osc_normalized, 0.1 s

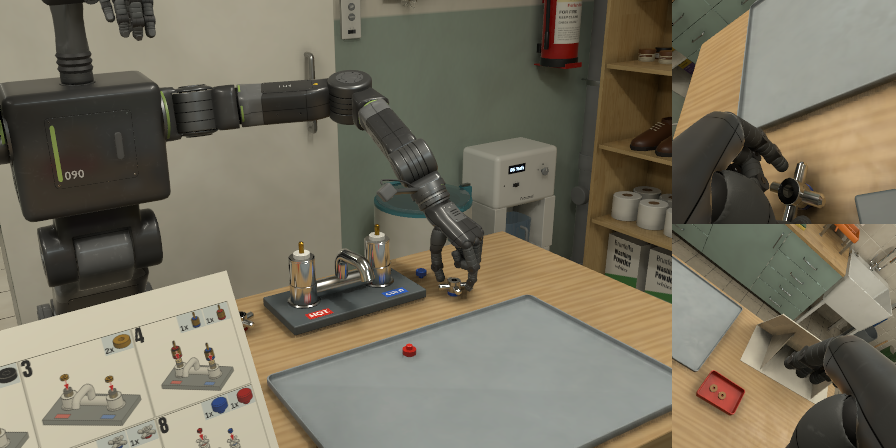R 436 39 1340, 0 0 -100, 100 0 0, 96, tips 15 -12 123, 21 106 124, 4 106 125, -13 107 122, -28 104 102. L 547 517 879, -1 0 -100, -94 -34 1, 27, tips 15 -18 124, 15 -77 126, 6 -44 74, -10 -40 66, -21 -39 60. Camera 1453 -177 1402, -84 43 -34, 46 88 -4

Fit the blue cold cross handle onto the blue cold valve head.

[0.000, 0.000, 0.000, 0.000, 0.000, 0.000, -1.00, 0.000, 0.000, 0.000, 0.000, 0.000, 0.000, 0.000, 0.000, 0.000, 0.000, 0.000, 0.000, 0.000, 0.000, 0.000, 0.003, -0.004, -0.017, 0.000, 0.000, 0.000, 0.45, 0.000, 0.026, 0.006, 0.000, -0.006, 0.006, -0.006, 0.000, 0.003, 0.000, 0.000, 0.000, 0.000, 0.000, 0.000]
